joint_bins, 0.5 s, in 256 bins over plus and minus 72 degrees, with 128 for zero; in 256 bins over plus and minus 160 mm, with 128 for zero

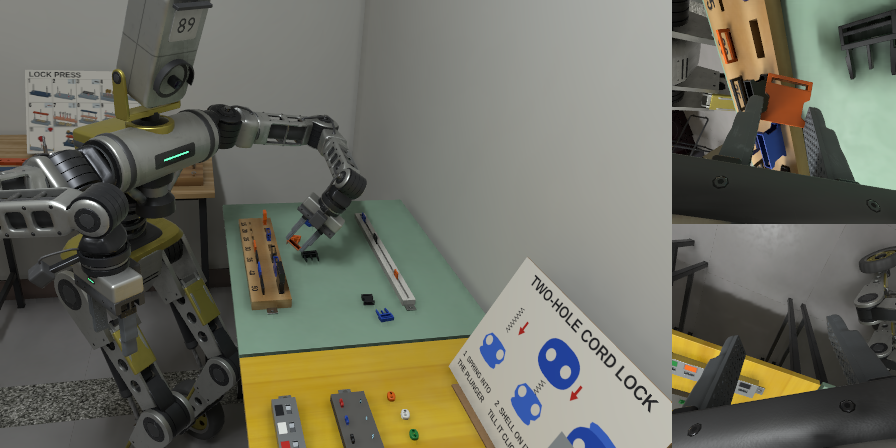R joints 138 77 -125 104 -78 99 -56, 381 -410 222, 0 0 -100, -98 17 0, 70. L joints 69 65 -81 112 -67 93 -27, 289 226 75, -51 -29 -81, 79 19 -58, 36. Torso joints 333. Base. Camera 995 -867 790, -43 78 -45, 86 51 7

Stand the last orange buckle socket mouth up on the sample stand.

128 128 128 128 128 128 128 162 110 154 137 146 143 114 24 1 128 128 128 128
